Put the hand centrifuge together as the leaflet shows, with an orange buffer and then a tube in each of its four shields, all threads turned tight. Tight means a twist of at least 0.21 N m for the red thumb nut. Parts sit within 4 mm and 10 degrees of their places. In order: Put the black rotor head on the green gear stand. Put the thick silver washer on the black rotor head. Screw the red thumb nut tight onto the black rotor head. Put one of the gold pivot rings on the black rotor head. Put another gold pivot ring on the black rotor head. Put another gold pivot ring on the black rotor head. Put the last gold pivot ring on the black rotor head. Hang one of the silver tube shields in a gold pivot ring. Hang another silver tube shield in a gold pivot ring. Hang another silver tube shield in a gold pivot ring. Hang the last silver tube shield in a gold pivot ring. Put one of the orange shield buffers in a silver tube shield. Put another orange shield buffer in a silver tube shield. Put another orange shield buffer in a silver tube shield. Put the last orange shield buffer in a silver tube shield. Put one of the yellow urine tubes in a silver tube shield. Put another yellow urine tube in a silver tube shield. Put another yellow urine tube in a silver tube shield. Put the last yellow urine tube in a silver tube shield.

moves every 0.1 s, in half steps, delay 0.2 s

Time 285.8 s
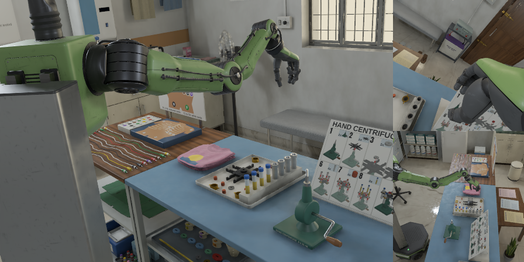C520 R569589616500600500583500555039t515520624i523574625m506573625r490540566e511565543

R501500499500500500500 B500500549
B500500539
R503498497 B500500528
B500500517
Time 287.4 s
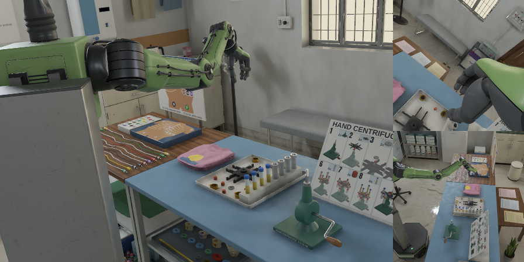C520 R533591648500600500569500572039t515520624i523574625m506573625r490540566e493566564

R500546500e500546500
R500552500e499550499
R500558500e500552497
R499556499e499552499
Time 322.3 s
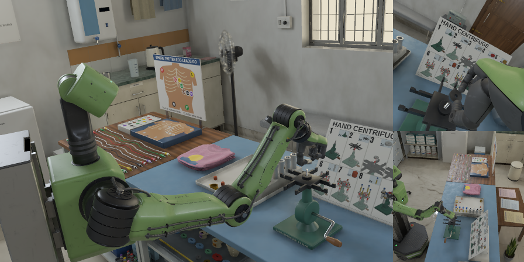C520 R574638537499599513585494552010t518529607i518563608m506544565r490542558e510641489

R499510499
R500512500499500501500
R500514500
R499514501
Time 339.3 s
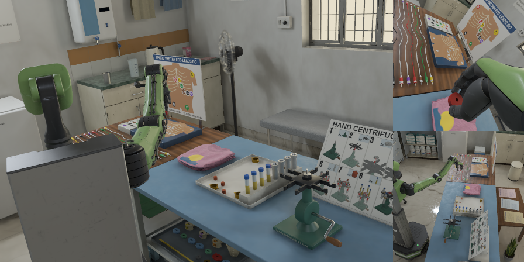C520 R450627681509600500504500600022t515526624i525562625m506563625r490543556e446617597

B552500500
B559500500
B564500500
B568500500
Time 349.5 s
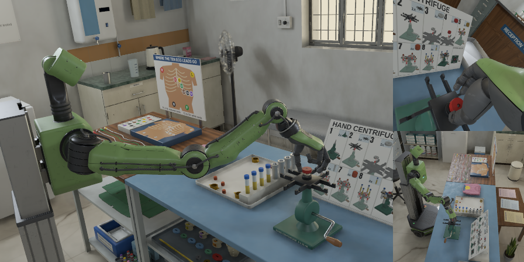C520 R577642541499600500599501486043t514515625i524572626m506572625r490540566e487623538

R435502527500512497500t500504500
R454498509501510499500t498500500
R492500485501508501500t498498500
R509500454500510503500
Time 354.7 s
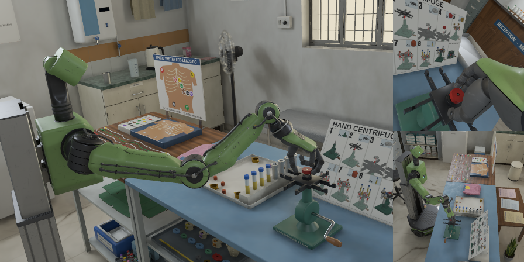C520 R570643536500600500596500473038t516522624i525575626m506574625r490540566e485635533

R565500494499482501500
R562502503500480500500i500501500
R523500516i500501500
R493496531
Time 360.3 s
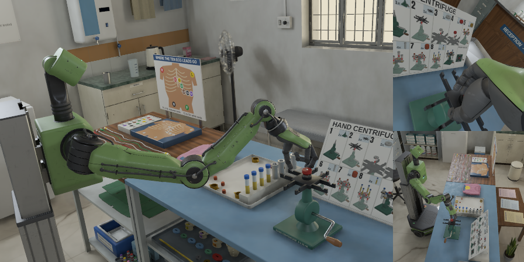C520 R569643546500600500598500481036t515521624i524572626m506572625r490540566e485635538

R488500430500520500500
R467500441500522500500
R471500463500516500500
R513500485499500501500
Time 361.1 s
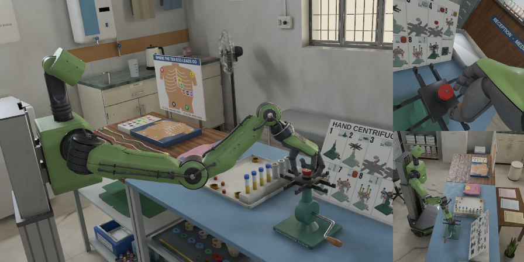C520 R574643532499600500597501474036t515521624i524572626m506572625r490540566e486627533

R489500542500494497500
R505500548500488500500
R525500541500484500500t506501500
R528500528500486500500t507505500
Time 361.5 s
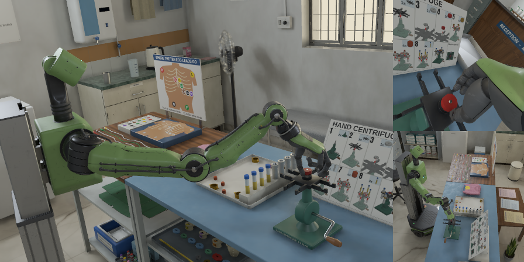C520 R575643537500600500598500480039t510519624i524572626m506572625r490540566e487628536

R497500524499496499500t505508499
R457500526499506499500t502508499
R435502527500512500500t499502500
R458498508503512500500t498499500
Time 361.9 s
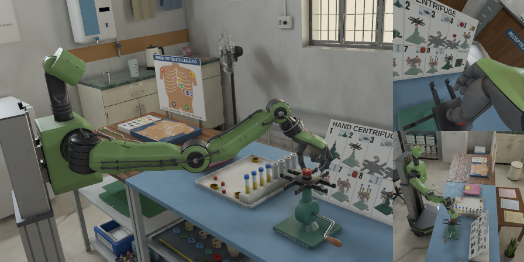C520 R576643543500600499599500486036t517522624i524572626m506572625r490540566e486629538

R495500479501508501500
R507500450501512501500
R495502431499518501500
R476500435500522500500
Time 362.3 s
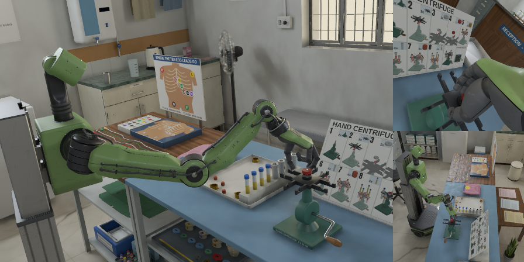C520 R571643544500600500598500480036t516522624i524572626m507573626r490540566e485634536

R464498456500520500500m499497499
R495498482500506500500
R542500492499488501500
R573502496499478501500
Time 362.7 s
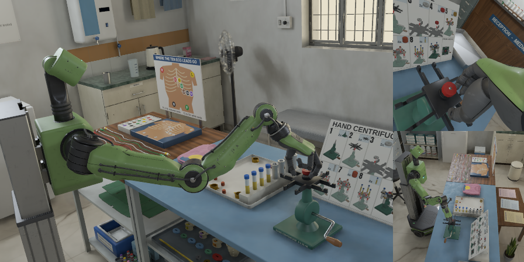C520 R566643532500600500594500467036t516521624i524573626m506572625r490540566e484637530

R548502506500482500500
R507500522
R489498539500496497500
R498498547501492499500
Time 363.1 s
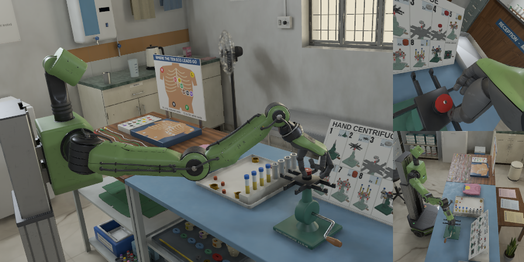C520 R576643533499600500597501478037t514521624i524572626m506572625r490540566e487627533

R518500543500486500500
R531500534500482500500t509503501
R510500533500492500500t513508501
R474500538500504497500t517514501
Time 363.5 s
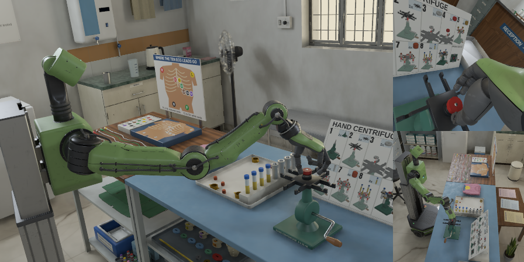C520 R577643539499600500599501484045t505512624i524572626m506572625r490540566e487623537

R442506537500512497500t514516499
R446504515500512500500t501504499
R478498485501508501500t496498500
R504498460501510501500t494496500
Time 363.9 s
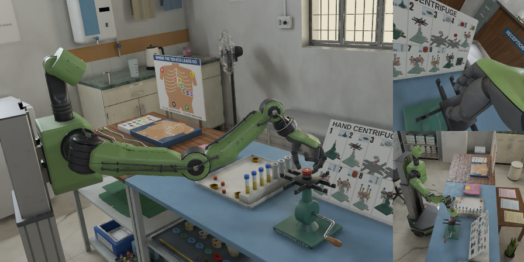C520 R573643546500600500599500484034t520523625i524572626m506572625r490540566e486632538

R503500438500516500500m500501500
R485500424500522500500
R467504427500524503500
R479508446
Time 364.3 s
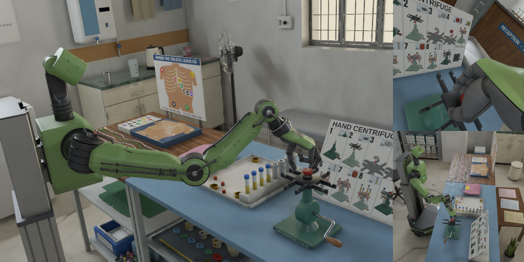C520 R570642541501600500597499475035t515521624i524572626m509571624r490540566e485635534

R524504476499496501500
R561496498499482499500
R560500511500480500500
R524502519
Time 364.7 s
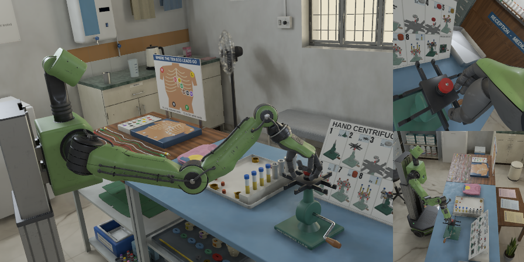C520 R571643531500600500596500471037t515521624i524572626m506573625r490540566e486631531

R494500527
R492500541499494499500
R509500546499488499500t503501500
R529500534500484500500
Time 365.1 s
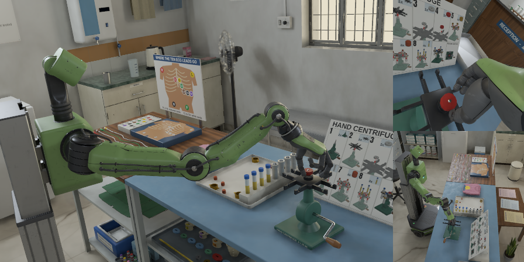C520 R575643535500600501597500478037t513520624i524572626m506573625r490540566e486629535

R522500523500486500500
R485498522500498500500t500502500
R449498527499508499500t499501500
R435500527500512500500
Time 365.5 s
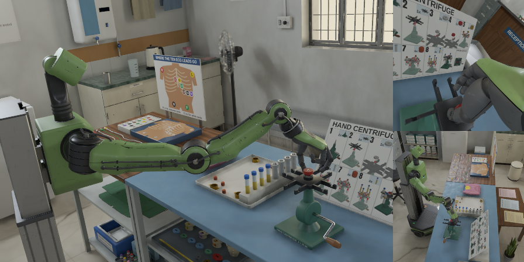C520 R579643542499600500599501487037t516521624i524572626m506573625r490540566e487623538

R453502516500508500500
hold
R497500500
hold
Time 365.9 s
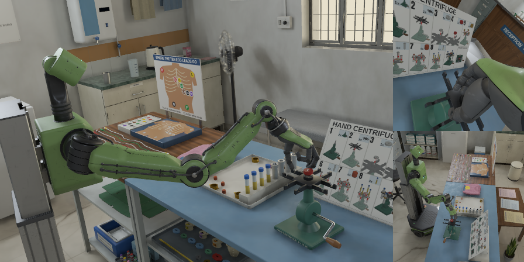C520 R568643546501600500598499481036t515522624i524572626m506573625r490540566e485637538

R500500500
R509500487500502500500
R518498468500504500500
R512498446500512500500
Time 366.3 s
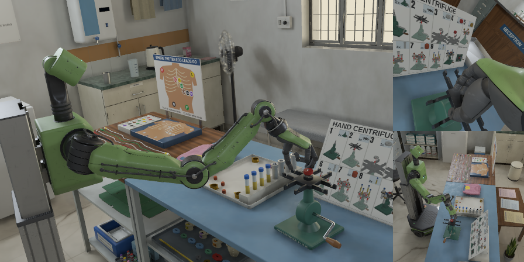C520 R568643546500600500598500481036t515522624i524572626m506573625r490540566e485636538

R492500428500520500500
R471500428500524500500m498499500
R466504439500520503500m497497500
R501502469499504501500m498494499
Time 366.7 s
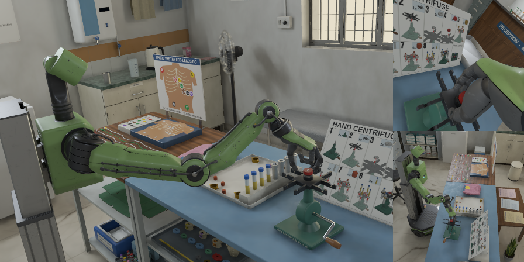C520 R570643538501600500596499473039t515522624i524573626m508578626r490540566e485636532

R545498492500488500500i499491499m499499500
R568498505500478500500i500498499
R540502512
R501500523i500501500
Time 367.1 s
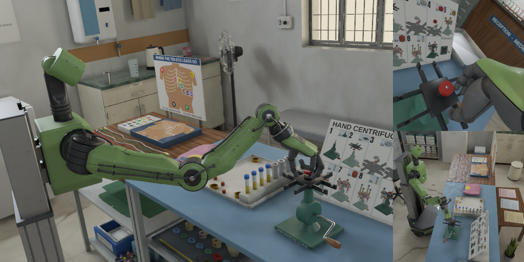C520 R573643532500600500596500473035t515522624i524571625m506572625r490540566e486628532

R489500539500496497500t501500500
R501500547499490499500
R522500539500484500500t502500500
R531500525500484500500
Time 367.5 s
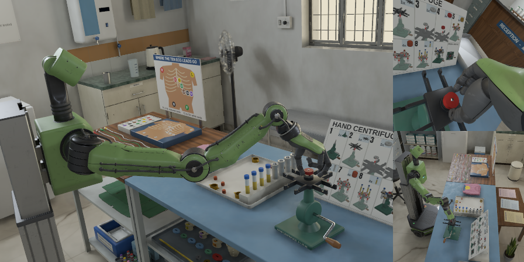C520 R575643537500600500598500479037t514521624i524572625m506572625r490540566e486629536

R502498521500494500500
R462498525500506500500t500501500
R435500527500512500500t499501500
R451500512500510500500
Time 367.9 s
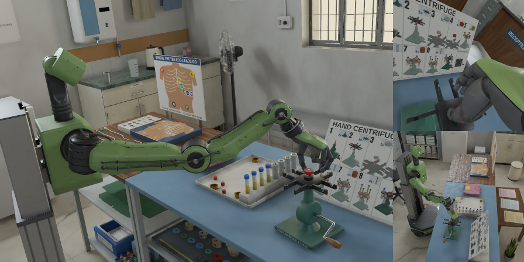C520 R578643542500600500599500487037t516521624i524572625m506572625r490540566e487624538

R488500486500508500500
R506500457501510501500
R500500432501518501500m500501500
R479500425500522500500
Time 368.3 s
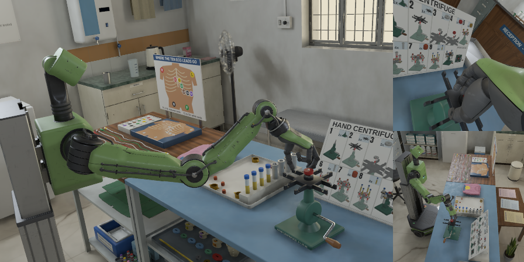C520 R570643545500600500598500480035t515522624i524572625m507571625r490540566e485634537

R461502432499524501500m498495499
R477500460499512501500m498493498
R515498487499498501500i498489499m499498500
R533498503500490500500i499496499
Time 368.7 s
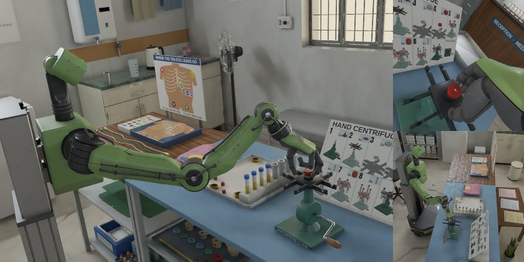C520 R567644533500600500594500467039t515522624i525578626m507573625r490540566e484637530

R523504505i500499500
Ri500501500
hold
hold
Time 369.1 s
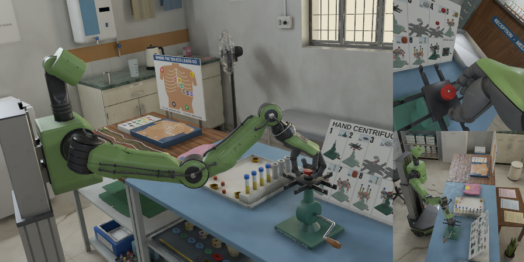C520 R571643533500600500596500471035t515522624i523571625m506572625r490540566e485633532

hold
hold
R501500499
hold
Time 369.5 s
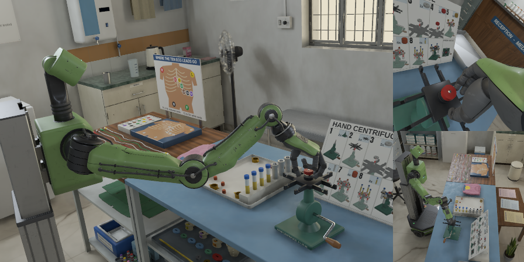C520 R571643533500600500596500471035t515522624i524572625m506572625r490540566e485633532

hold
R500500503m501500500
R504500520500494500500
R509500538499484501500
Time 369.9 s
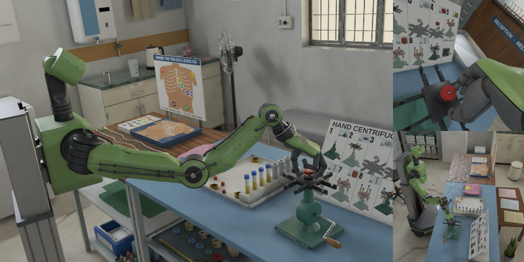C520 R572643533500600500596500471035t515522624i524572625m506572625r490540566e485633532

R511498532489472503500
R512496514479462502500
R506498503472458501500
R502500504470458500500t500504500i500497500m500496500
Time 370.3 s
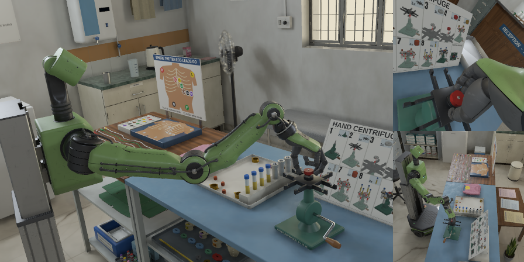C520 R574643537499600492599500489036t515522624i524572625m507572625r490540566e486630535

R497502506469460499500i500496500m500495500
R499500507473464497500t500504500i500496500m500495500
R499500504483478498500t500504500i500496500m500495500
Rt500499500i500496500m500495500
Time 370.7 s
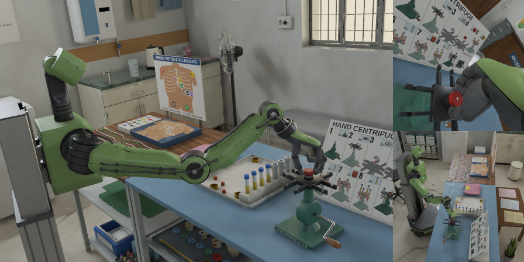C520 R574643537504597474599500514029t515525624i524569625m507568625r490540566e486632536

R500500500i500496500m500495500
Ri500498500m500500499
Rt501515497i499496499m499494497r500500499
R499500499503502500500t503528491i498489496m499487494r500500497
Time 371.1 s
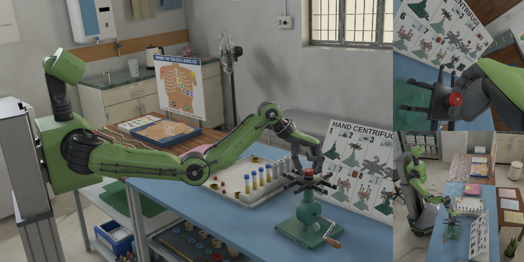C520 R574643538506595470598500521026t515524624i524565625m507564626r490540566e486633536

R500498497510514501500t504536485i498484494m499482492
R501498496520524502500i498484494r500500497
R503498494524532503500t504534486i498484494m499481492r500500497
R501498493526534502500
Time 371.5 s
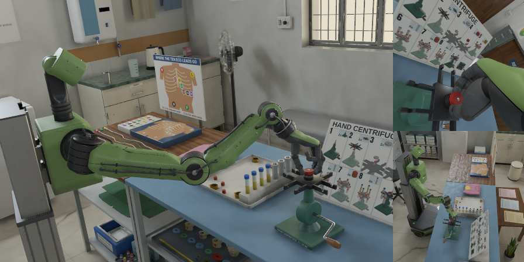C520 R574643538503597476599500512021t515528624i524563625m507564625r490540563e486632536

R501498493525538499500r500500497
R500498492527540497500
R500498492525540496500t509535485i497487495r500501497
R497498492525542493500
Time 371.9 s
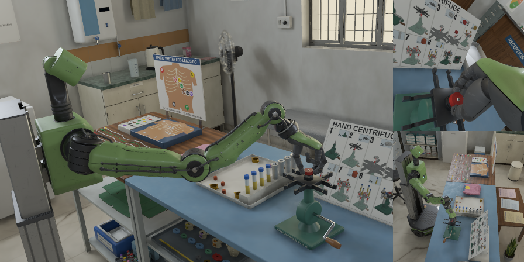C520 R574643538499600492600500490020t511528624i524562624m507564625r490540560e486630536

R497498492525542490500
R495500493525542490500t513534486i497485495r500501499
R496500496524540489500
R497500497522536490500t515534486r500501499
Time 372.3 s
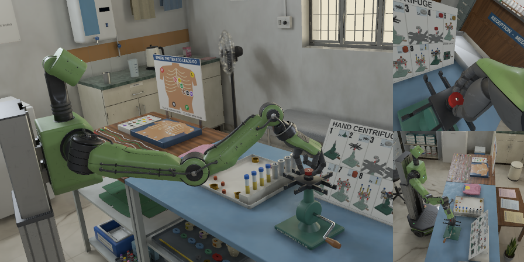C520 R574643537506599511591499459018t508529623i524562624m507562625r490541557e485633533

R497500500515524492500
Rt518534485i497486494m498483491r500501499
R499500501
Rt520534485
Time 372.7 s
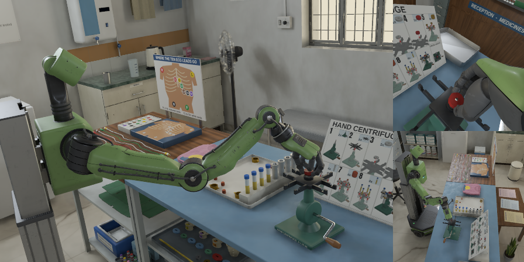C520 R574643537514597520583500444018t507529623i524562625m507562625r490542556e485636532

Rt516526491i498489496m498486494
Rt505509498i499496499m499495498
Rt499499500i500501500m500501500
R499500501499498501500t499498500i500502500m501502500
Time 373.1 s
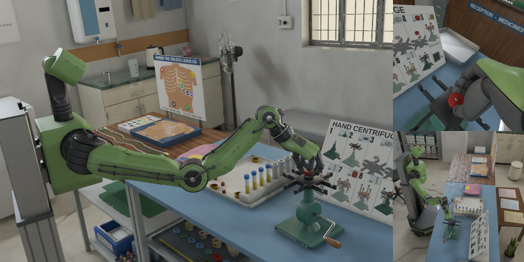C520 R574643537514597520583500444019t507529623i524562625m507562625r490543556e485636532

R499500501496494502500t501497500i500503500m501503500
R502500504486478506500t501496500i500504500m501504500
R503500506475458513500t505494500i500507500m500508500r500498504
R503500506467446516500t506496501m499506500r500499505
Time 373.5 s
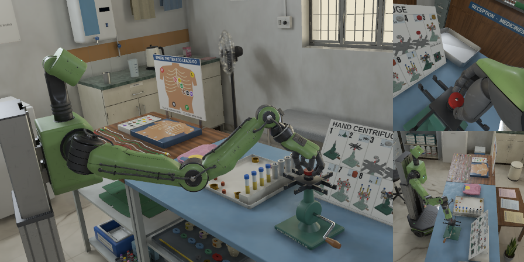C520 R574643537511598517586499449026t507525623i524566625m508566625r490543556e485635532

R503500506464440513500t506498501r500499505
R500500506461440508500t504500501r500499506
R499498507461442505500t503505500i500497500m499496500r500499506
R498500509460446499500t502506500i500496500r500499504
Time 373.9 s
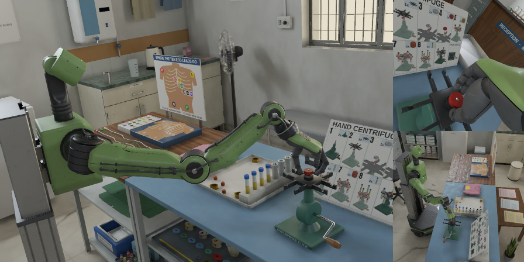C520 R574643537499600493599500488036t513521624i524571625m507572625r490541562e486630535

R499500507464452497500t501505500i500496500m500496500
R499502504476470497500t500501500i500496500m500496500
R499502501490488499500t500498500i500496500m500496500
R500500500i500496500m500496500
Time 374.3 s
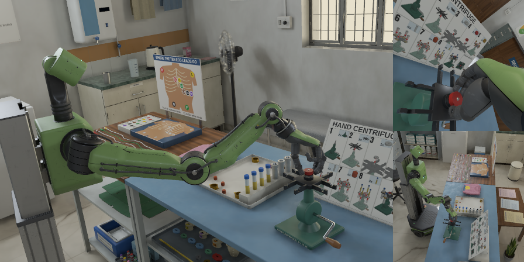C520 R574643537506595470598500520027t515525624i524567625m506567625r490540566e486633536

Ri500501500m500496500
R500500500t500506499i499498499m500498499
R500500500501502501500t501518496i498492498m500494497r500500497
R500500500506506500500m500493497
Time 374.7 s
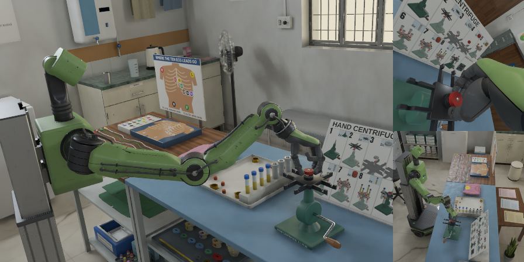C520 R574643537506595470598500521026t515524624i524565625m506564625r490540566e486633536

R501498499510512501500t502519495i499491498m499492497r500500497
R501498499513516501500t502523493i499489497m499490496r500500497
R501498499514516502500t503524492m499489496
R501498499513516501500m500490496r500500497
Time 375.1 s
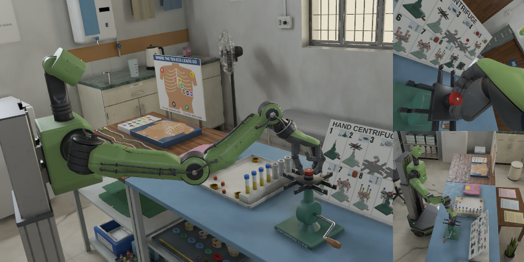C520 R574643537504596474599500515022t515526624i524564625m506563625r490540563e486632536

R500498497513518501500t504524492r500500497
R500498497513518501500t505528490i498489496m500488495
R500498497513518501500t506531488i497487495m499486494r500501498
R500500497514518499500t507534486i497486494m499484493r500501498
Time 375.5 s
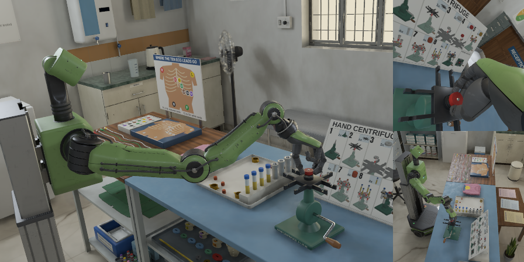C520 R574643538500599484600500502021t513527624i524562625m507564625r490540559e486630536

R500500497513520498500
R500498494513520498500t509534486r500501499
R498498493513520498500i498487495
R498500493513522498500
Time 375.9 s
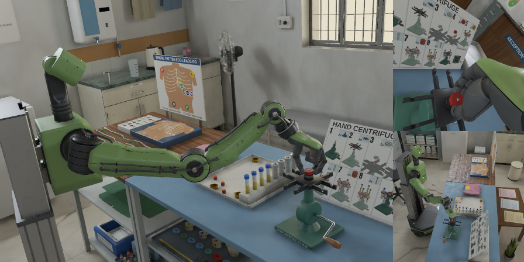C520 R574643538500600492600500490021t511527624i523561624m507564624r490541557e486630536

R498500493513522498500t511534485m498484493r500501499
R498500493513522498500
R498500493514522496500t513534485
R498498493513522495500
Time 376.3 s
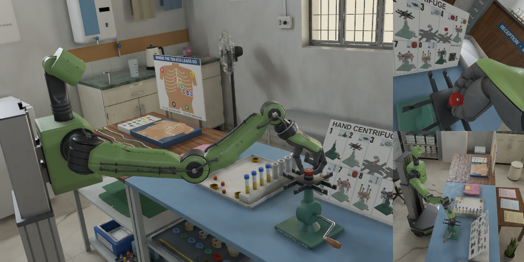C520 R574643538500600501597500477020t510528624i524561624m507564624r490543556e486630535

R498498493513522495500
R498500493513522495500t515533486i496486495
R498500493513522495500
R498500493513522495500
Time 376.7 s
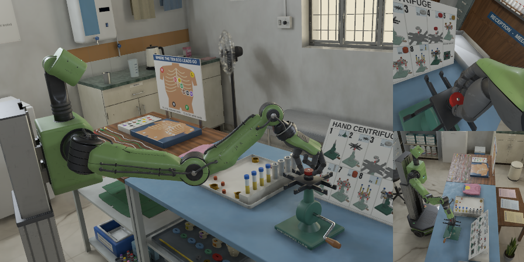C520 R574643537504599510592500461019t510529623i525562625m506564624r490543556e486632534

R497500494511522494500
R497500494512522492500
R497500494511520494500t515533486i497485494
R497500494507514495500
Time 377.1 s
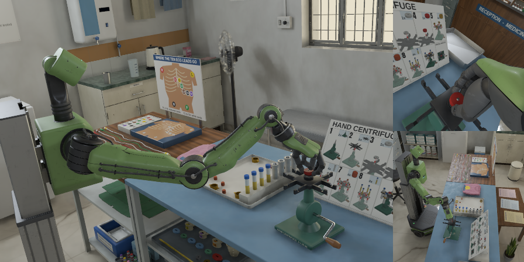C520 R574643537510598517587500450020t511529623i524562625m506564624r490543556e485634533

hold
R500500497t516533485i496484493
hold
hold
